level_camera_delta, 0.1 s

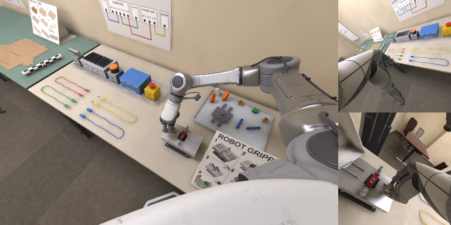R 10 621 359, 0 100 0, -51 0 -86, 18, tips 16 34 134, 26 68 135, 7 68 135, -11 47 60. L -506 355 205, 0 100 0, 30 0 -95, 104, tips 9 10 133, 25 -112 135, 6 -113 135, -11 -113 131. Base. Camera 728, 0 81 59, 100 0 0

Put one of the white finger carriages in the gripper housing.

R498502501499497501485t502531487i498483494m499484492r500499500 L500500500
